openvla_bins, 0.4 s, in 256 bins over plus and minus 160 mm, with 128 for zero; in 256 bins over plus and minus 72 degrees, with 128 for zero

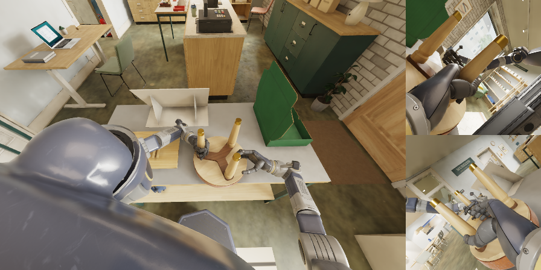R 165 128 592, -92 30 -24, -38 -85 36, 56, tips 15 11 124, 21 82 125, 4 82 125, -12 83 121, -27 85 109. L -6 102 609, 5 79 -61, -97 19 17, 0, tips 43 -70 96, 21 -43 111, 6 -31 79, -8 -24 77, -23 -36 104. Base. Head 32 54. Camera 704, -1 -58 -82

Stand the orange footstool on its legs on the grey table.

86 150 112 128 112 107 149 128 128 128 128 128 128 128 128 128 128 128 128 128 128 128 128 128 128 128 128 128 0 128 128 128 128 128 128 128 128 128 128 128 128 128 128 128 128 128 128 128 128
